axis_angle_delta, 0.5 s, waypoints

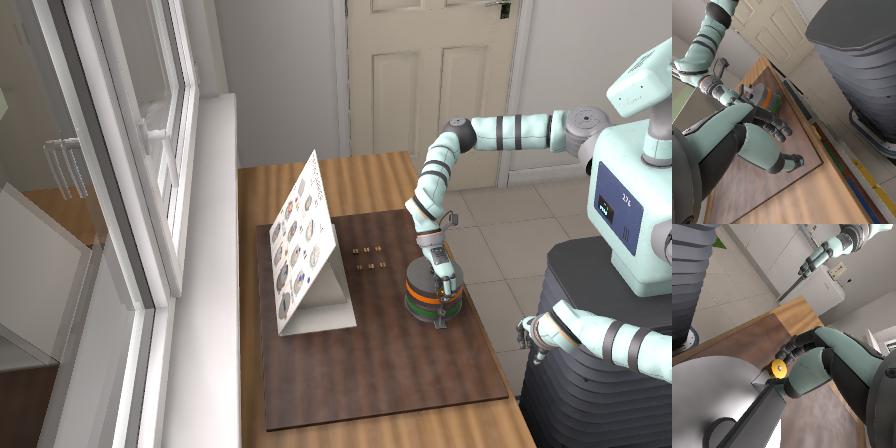R 465 -25 927, 0 -1 -100, -15 99 -1, 28, tips 12 19 105, 20 59 105, 5 60 105. L 351 217 965, 0 0 -100, -9 100 0, 30, tips 13 -18 105, 20 -60 105, 5 -61 105. Base. Camera 817 1013 1954, -8 -79 -61, -99 14 -4

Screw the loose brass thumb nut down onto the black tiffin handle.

right position: 0.0 0.2 0.1; rotation: 0.00 0.01 1.00 46.6; gripper: 1.7; thumb: 0.1 0.5 0.0; index: 0.0 -0.4 0.0; middle: 0.0 -0.6 0.0
left position: 0.0 0.1 0.0; gripper: 3.0; thumb: 0.0 0.0 0.0; index: 0.0 0.0 0.0
base: 0.0 0.0 0.0
